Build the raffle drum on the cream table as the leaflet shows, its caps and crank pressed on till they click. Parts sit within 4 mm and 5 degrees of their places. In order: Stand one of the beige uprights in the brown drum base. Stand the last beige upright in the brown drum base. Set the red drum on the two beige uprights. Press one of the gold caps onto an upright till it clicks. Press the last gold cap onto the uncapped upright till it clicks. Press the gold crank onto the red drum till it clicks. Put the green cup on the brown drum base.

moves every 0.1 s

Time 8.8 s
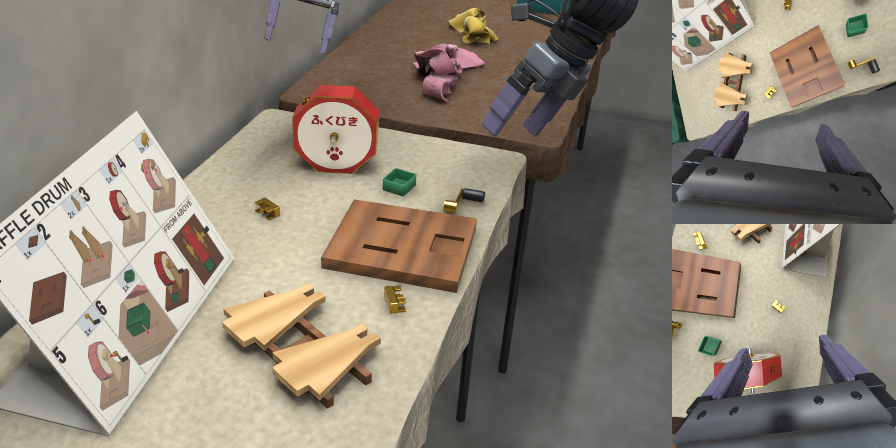C533 R481633608477588460403476503094e530583701 L564630514455589506571532563094e667548506

hold
B501501498
B502504492
B504508483
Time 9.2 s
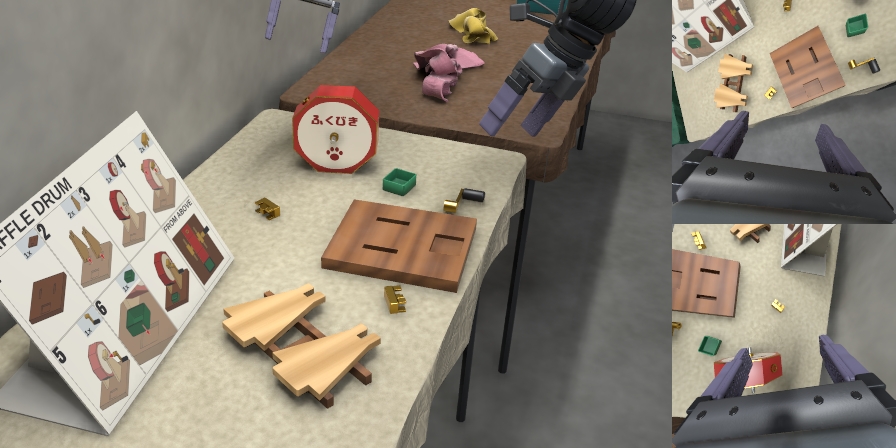C533 R481633609476588460403475504094e531583701 L563630514455589506572532562094e666548505

B506513475
B509517467
B511520460
B513524452
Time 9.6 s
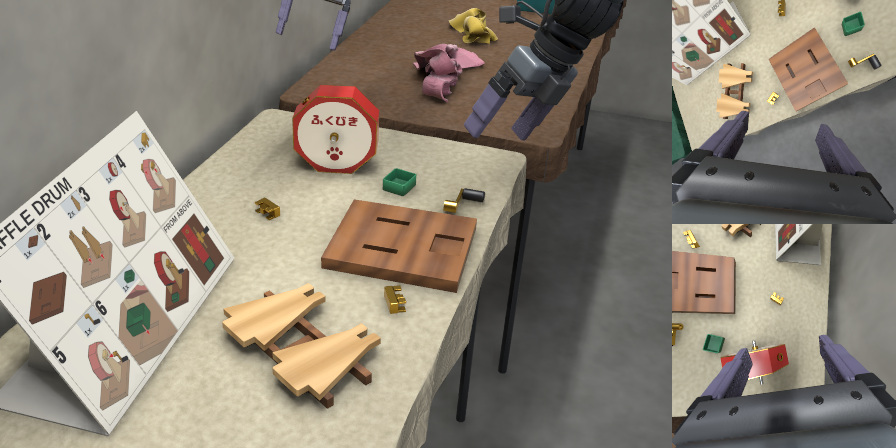C533 R485633614472588462404476513094e544583702 L559630512456589510577532555094e660548493

B515527446
B516529440
B518532435
B520534430
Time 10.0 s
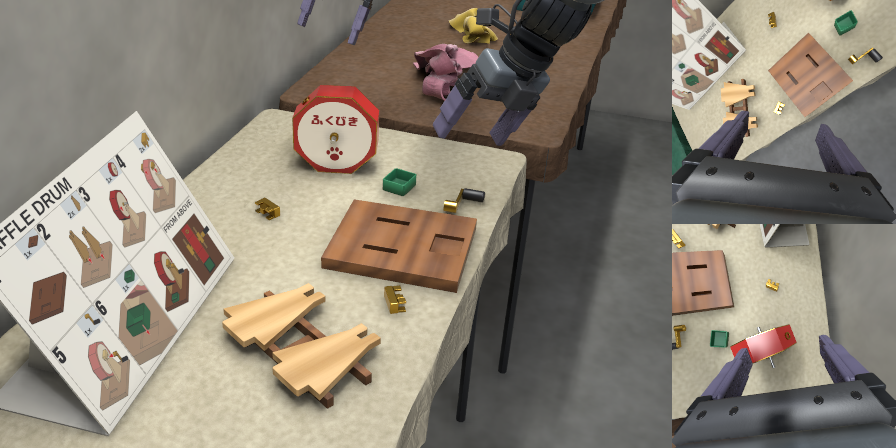C533 R496633625465588469409476533094e568583699 L547630510459589519587531538094e645548473

B521536426
B521537423
B522539420
B523540419
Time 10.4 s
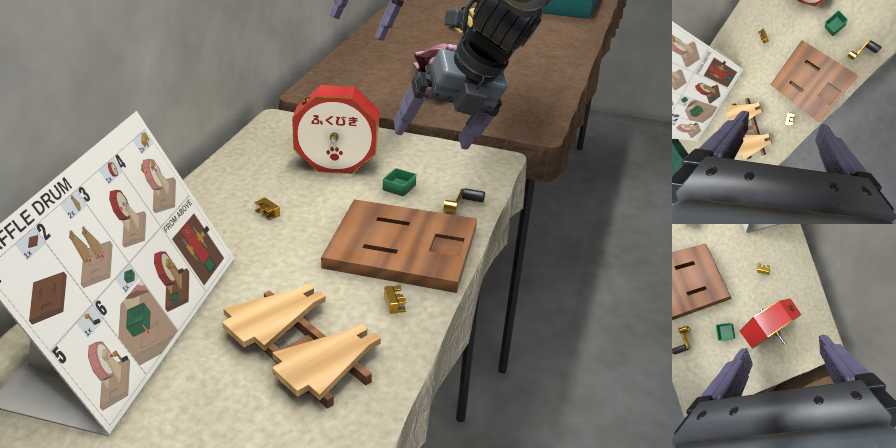C533 R512633634459588478419476553094e599583689 L534630510465589529594531516094e620548451

B523540419
B523539419
B523538420
B523538421
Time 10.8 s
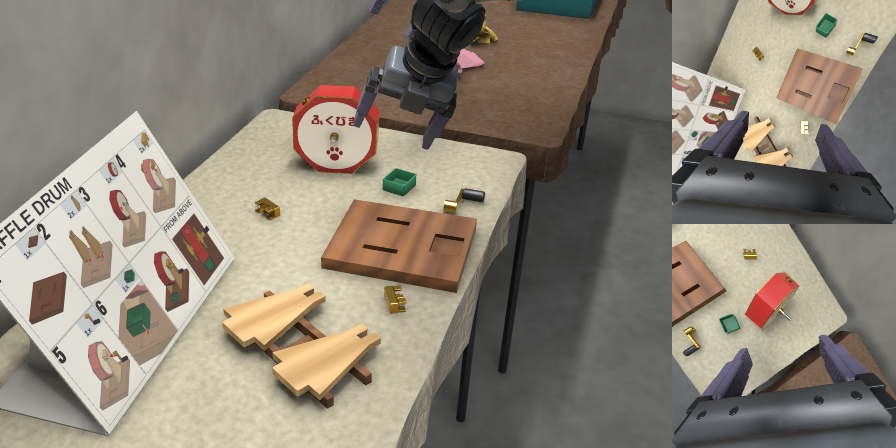C533 R529633639455588489435476572094e627583671 L520630514473589536595531492094e589548436

B521537424
B520535428
B519533433
B517531438
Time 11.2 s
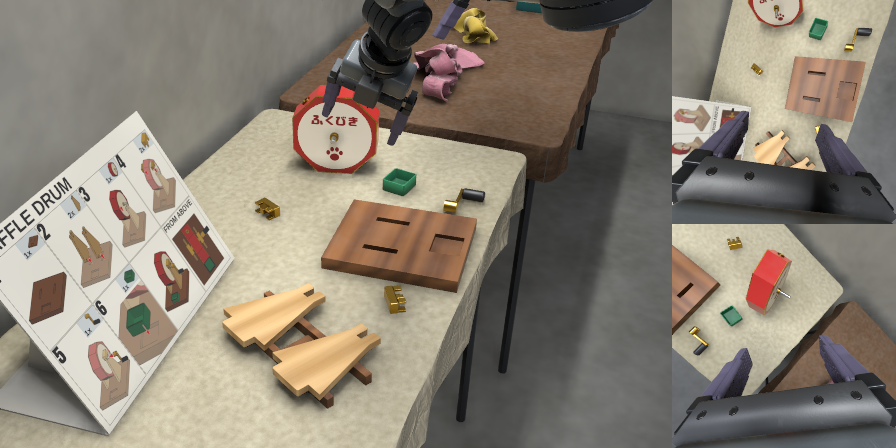C533 R544633640453588499452476584094e648583650 L509630520482589541591531472094e559548428

B515528443
B514525449
B512522456
B510518464
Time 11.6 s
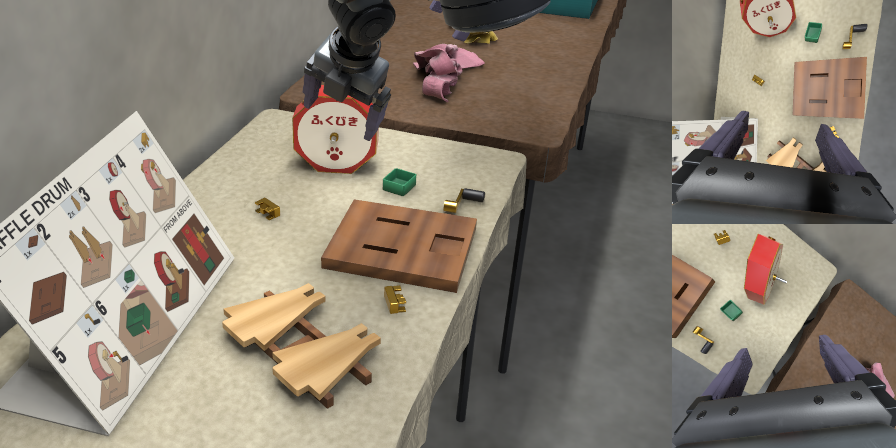C533 R555633638453588506465476590094e660583631 L502630525488589543586532459094e536548427

B507514472
B505510480
B503506487
hold
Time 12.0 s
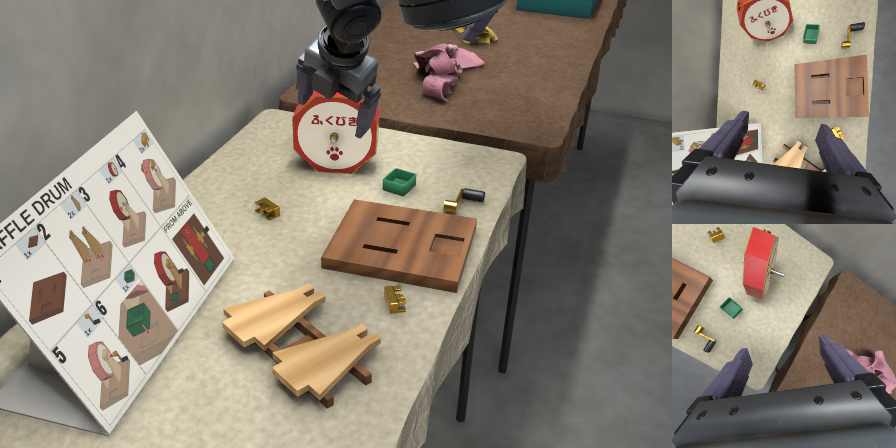C533 R559633638454588508470476592094e664583623 L500630527490589544583532454094e527548428

hold
hold
hold
L500502498499500501472
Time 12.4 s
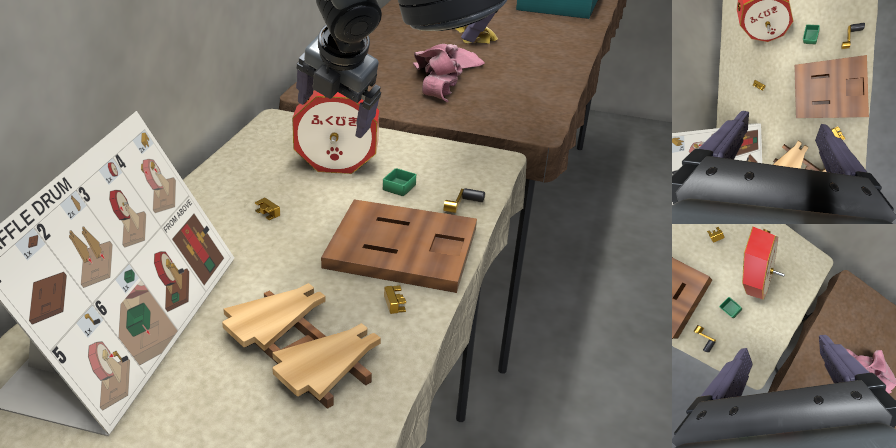C533 R559633638454588508470476592094e664583624 L500630527490589544583532455094e527548428

L501511492495499504500
L503523485490499507500
L505535476484499511500
L506543469479498514500
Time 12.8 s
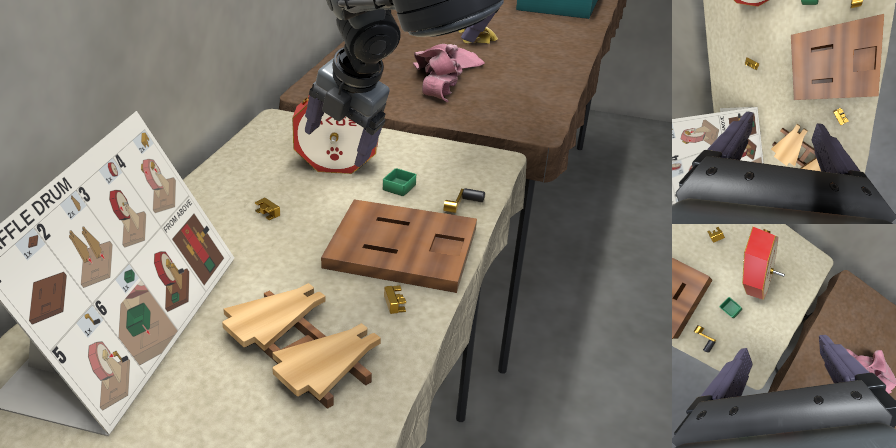C533 R559633638454588508470476592094e664583624 L502642519478594526580533450076e526550430

L509546465478499513500
L511545464478502511500
L513543461479504509500
L515541461479505506500
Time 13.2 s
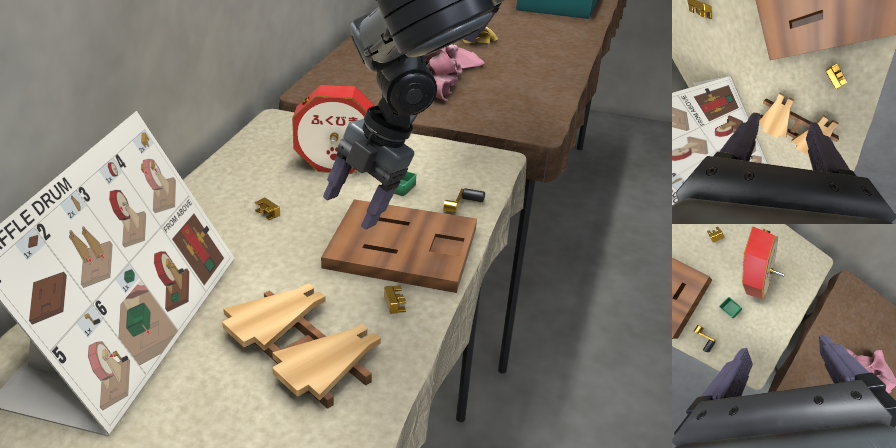C533 R559633638454588508470475592094e664583624 L507662503464593497573526437066e525557438

L517540460480506503500
L517539461481506501500
L516538462482506500500
L514536467484505499500
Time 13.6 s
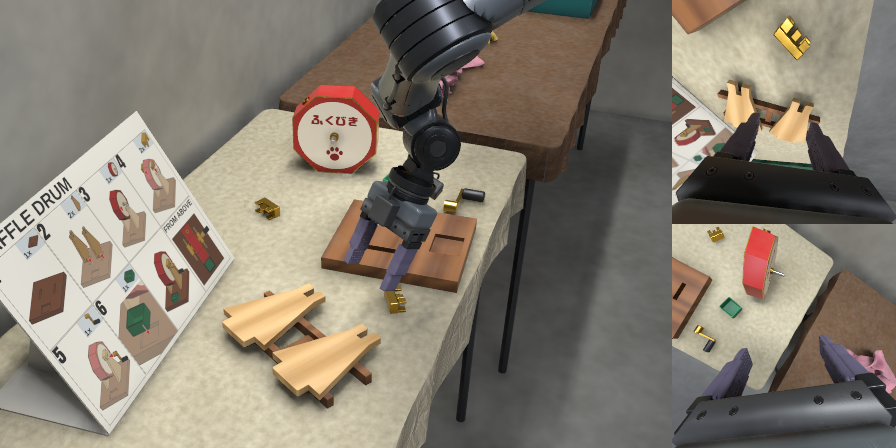C533 R559633638454588508470476592094e664583624 L514679486462589475566508426066e526567446

L509529476488503499500
L504520486493502499500
L501511493
hold
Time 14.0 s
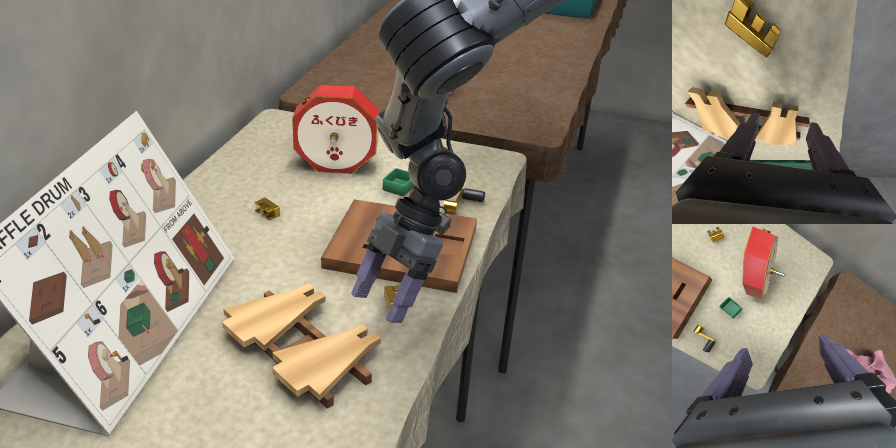C533 R559633638454588508470475592094e664583624 L516686481462587468565500424066e528573450

L500500500500500500500
L500500501
hold
hold
hold
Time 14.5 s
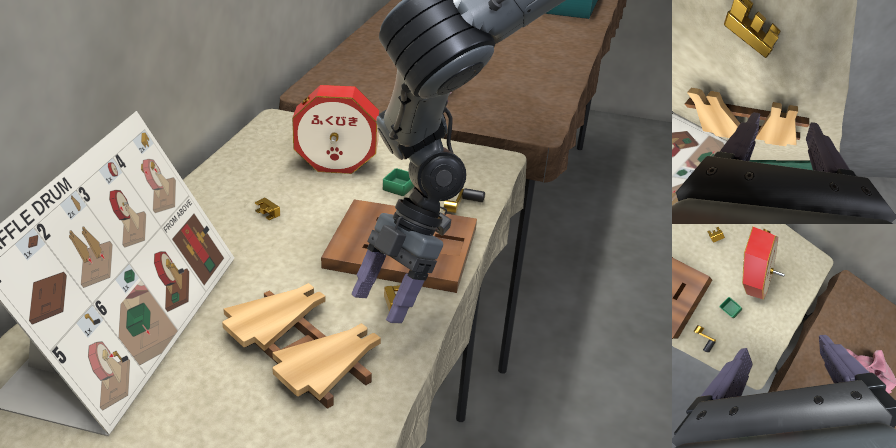C533 R559633638454588508470476592094e664583623 L516686481462587468565500424066e528573450

L497511498
L494522496
L494525495
L494523495
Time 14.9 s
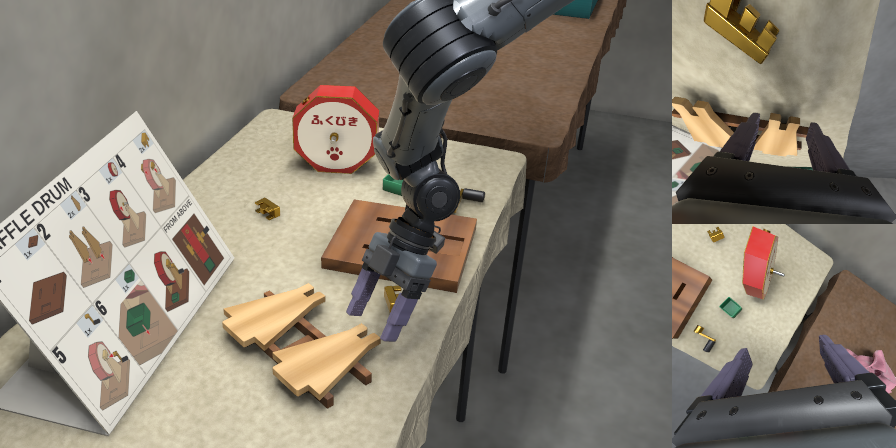C533 R559633638454588508470476592094e664583623 L514695479462587467565500424066e529576452

L495520496
L496514497
L498507498
hold
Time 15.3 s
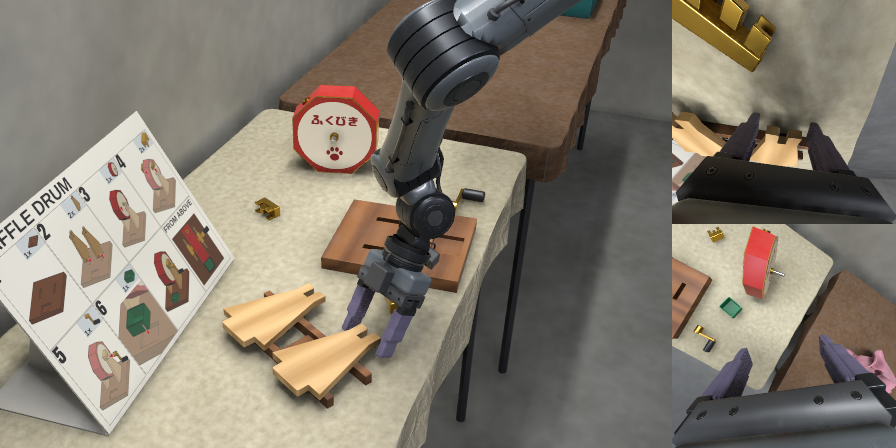C533 R559633638454588508470476592094e664583624 L512700478462587468565500424066e531578454

hold
L500500501500500500460
L500500500500500500460
L500500500500500500460
L500500500
hold
L500500500500500500460
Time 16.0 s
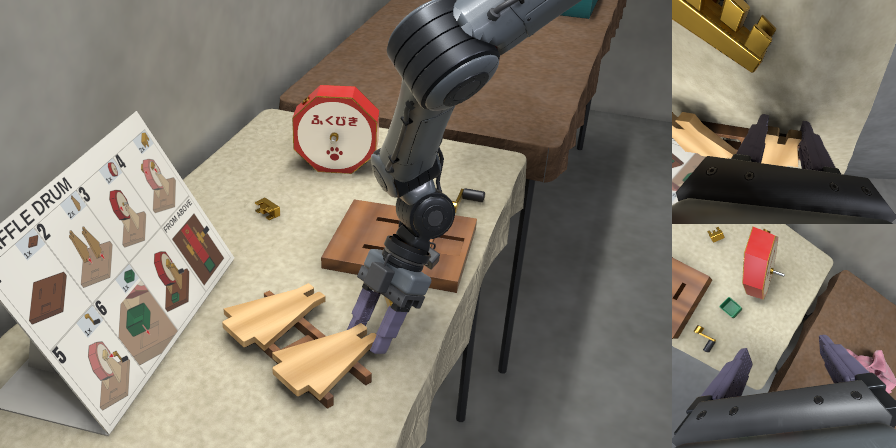C533 R559633638454588508470476592094e664583623 L512700478462587468565500424044e531578454

L500500500500500500490
L500500500500500500490
L500500500500500500490
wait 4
L501490503501500500500
L501479507503499500500
L500472520508498499500
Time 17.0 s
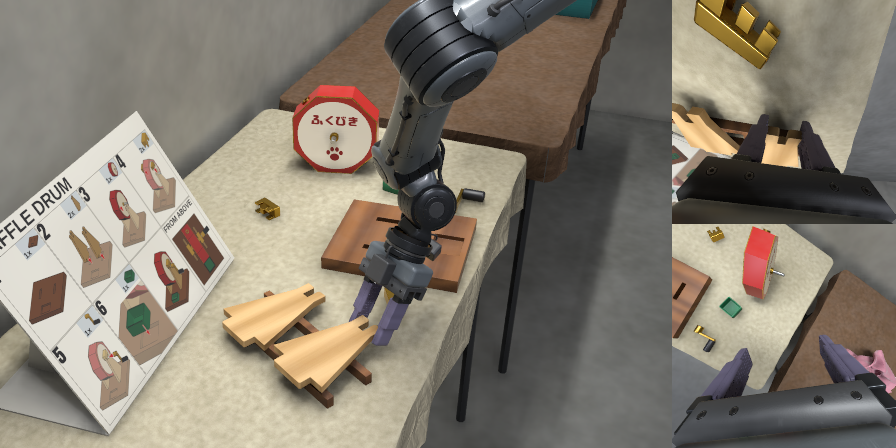C533 R559633638454588508470476592094e664583623 L513696480462587470565502424043e529575452

L502470534513496498500
L504469544516495498500
L505470547517495497500
L505470549517495496500
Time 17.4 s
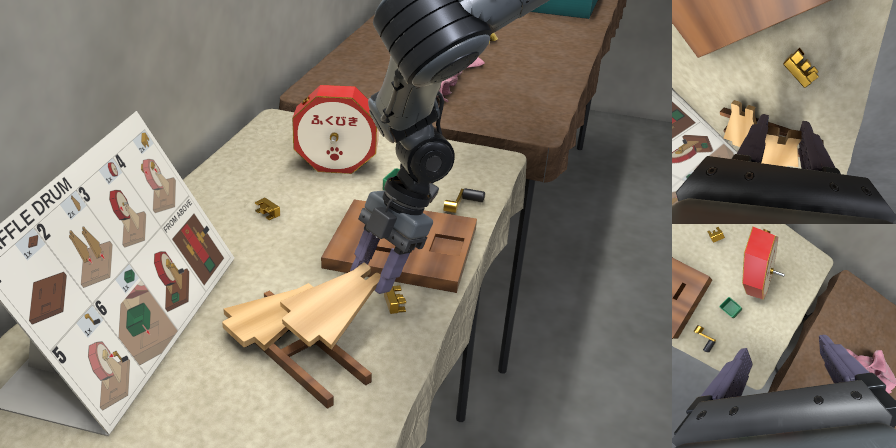C533 R559633638454588508470476592094e664583623 L514684495466593485569514429043e526568448

L505470550518495496500
L506471551518495495500
L507473551518494494500
L508475552518494492500
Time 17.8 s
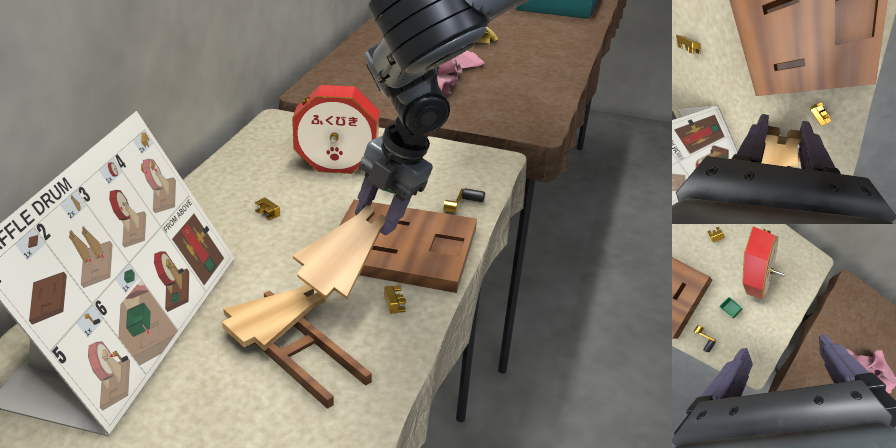C533 R559633638454588508470476592094e664583623 L516671517473596508576527441043e525564446

L511477553518494489500
L513479554518494487500
L514481555517494485500
L516485556517494482500
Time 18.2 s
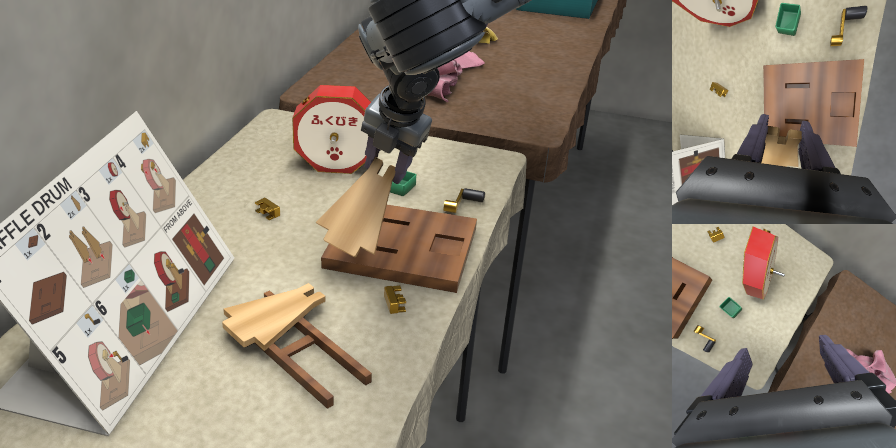C533 R559633638454588508470476592094e664583623 L522661543490593535587525458043e525566449

L518489555517495480500
L518492552516495480500
L516496546513496481500
L512501534510497486500
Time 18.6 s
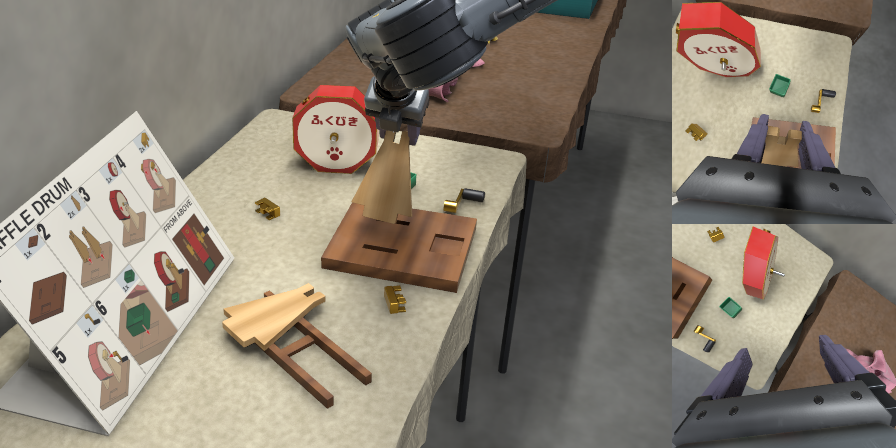C533 R559633638454588508470475592094e664583623 L529657566513582556595506469043e528574457

L507505521506498491500
L504505509503499496500
hold
hold
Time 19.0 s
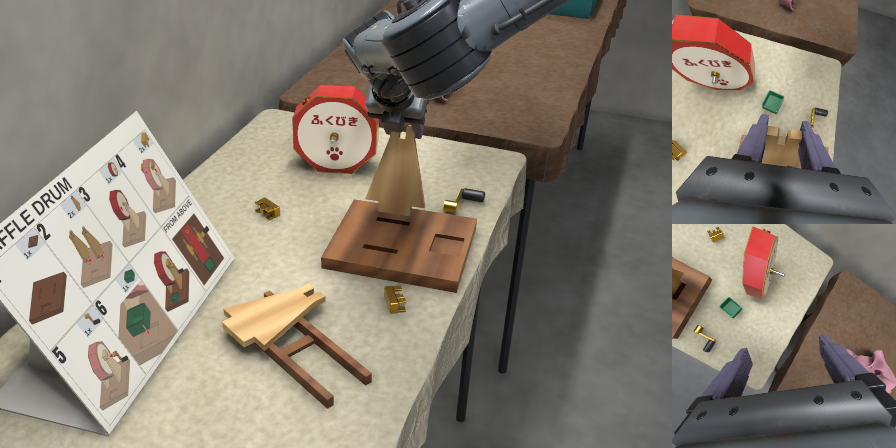C533 R559633638454588508470475592094e664583624 L531658572519577562596500471043e529578460

hold
hold
hold
L499505500
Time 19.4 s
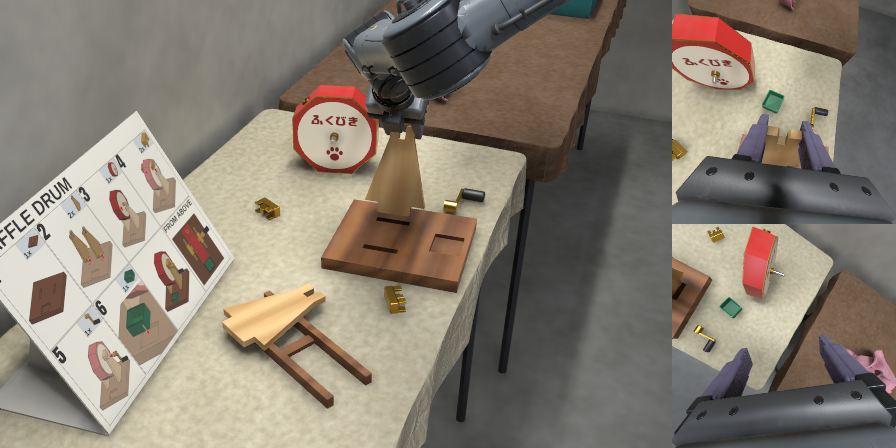C533 R559633638454588508470476592094e664583624 L531659572518577561596500471043e529578460

L499510500
L500510500
L500508500
hold
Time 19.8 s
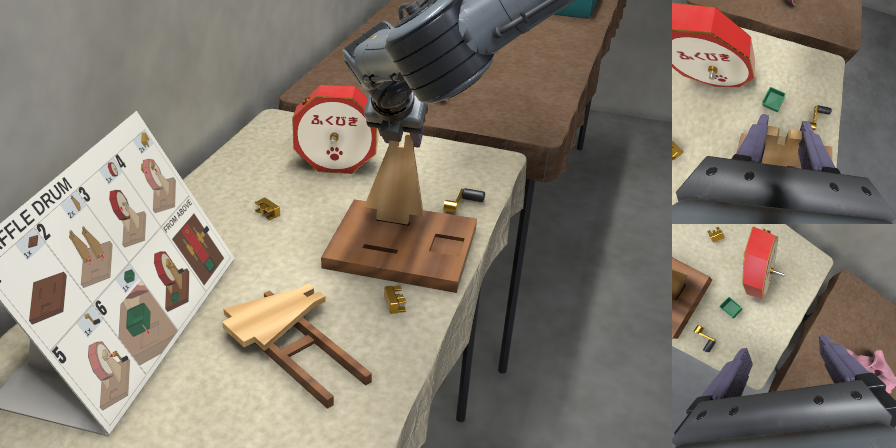C533 R559633638454588508470476592094e664583624 L531663572518577561596500471043e530579461

L501501501501500500500
L501499501
L500499500502500499500
L497496492508500497500
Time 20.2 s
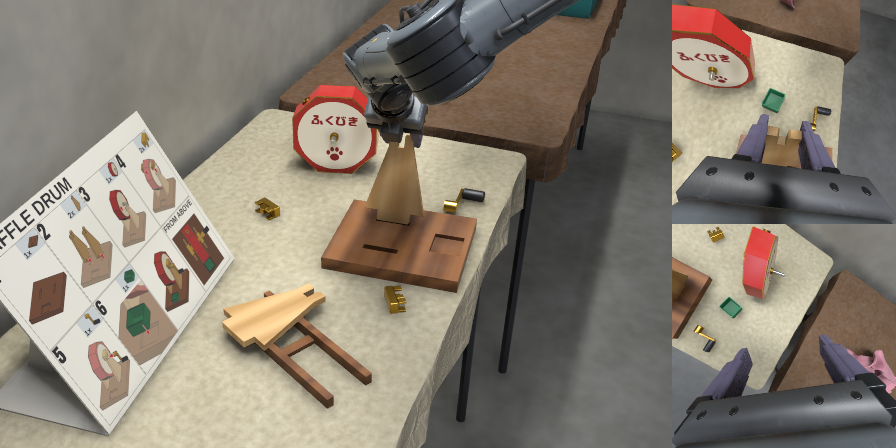C533 R559633638454588508470476592094e664583624 L531662572519575564596500471043e531580461

L495494483515500495500
L494495477518500494500
L493497477517499495500
L494500483513500496500
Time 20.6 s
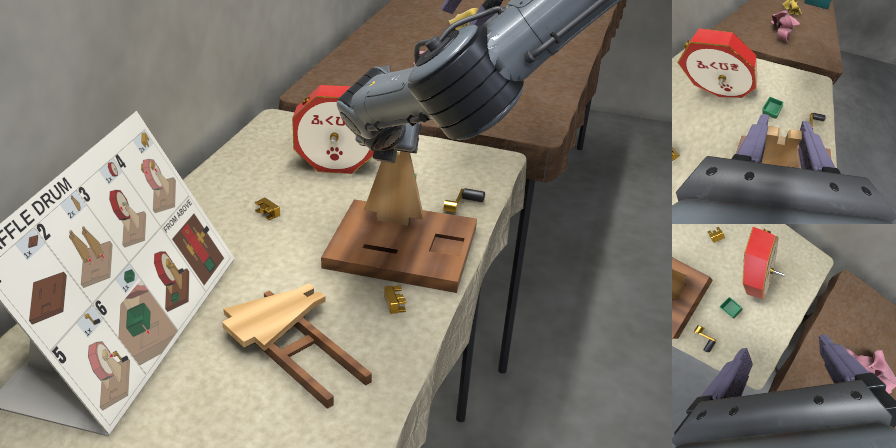C533 R559633638454588508470476592094e664583623 L528661562524555580596500472043e536583447

L496503488508500497500
L498505495
L499506498501500500500
L500507500
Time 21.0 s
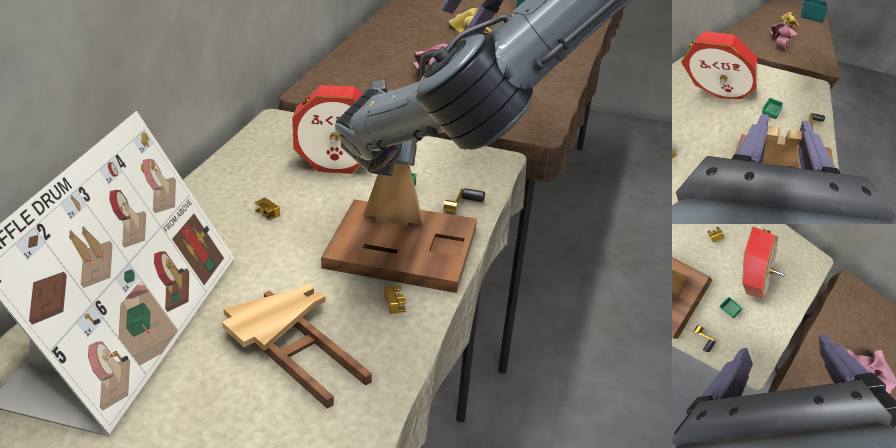C533 R559633638454588508470476592094e664583624 L527663560525550583596500471043e538585445

L500507500
hold
hold
L500501499500500500515
hold
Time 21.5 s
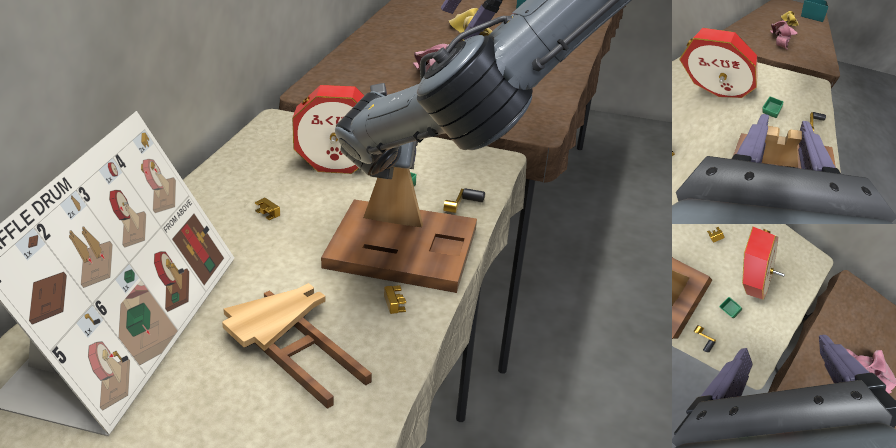C533 R559633638454588508470476592094e664583623 L527664560525550583596500471043e539585446

hold
hold
hold
hold
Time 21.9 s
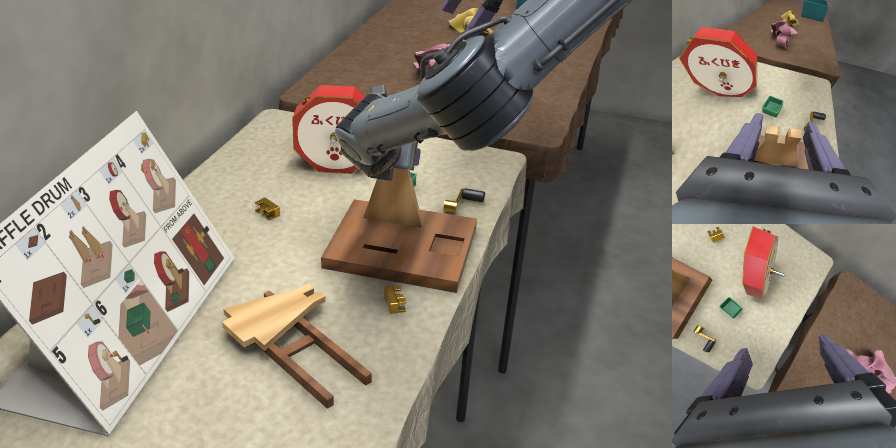C533 R559633638454588508470476592094e664583623 L527664560525550583596500471058e539585446

hold
hold
hold
hold
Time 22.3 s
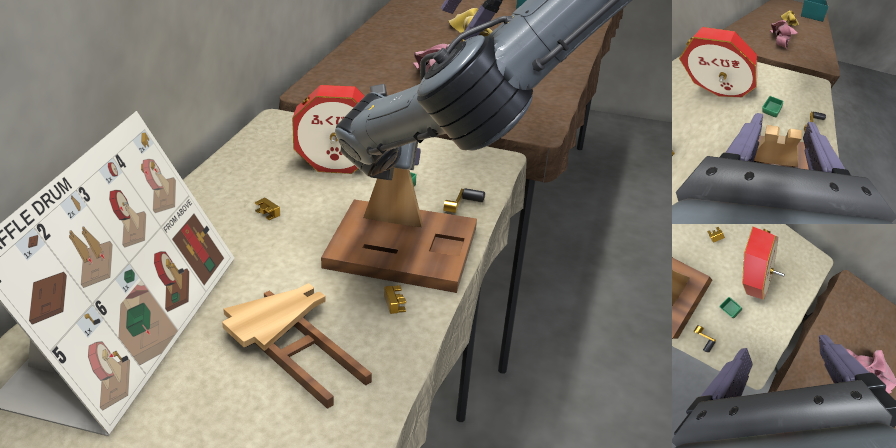C533 R559633638454588508470476592094e664583623 L527664560525550583596500471058e539585446

hold
hold
hold
L497494491
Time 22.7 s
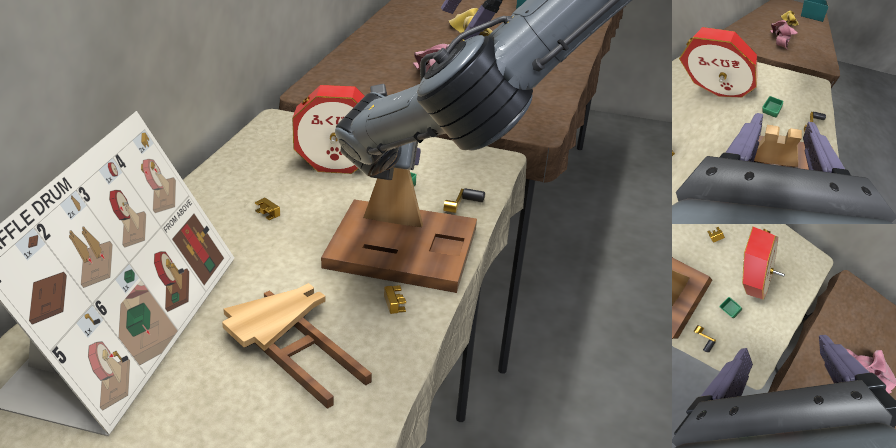C533 R559633638454588508470476592094e664583624 L527664560525550583596500471058e539585446

L494489482498499499500
L493490482492494494500
L495493488487488490500
L497496493484485488500
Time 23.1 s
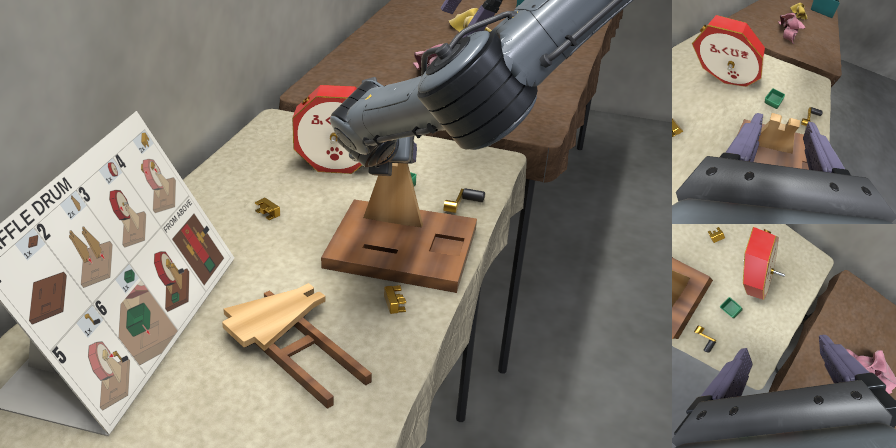C533 R559633638454588508470476592094e664583623 L525660554521557579598490481058e538582439

L497498492483483487500
L496498491484481487500
L496499491484480488508
L496500492484479489500
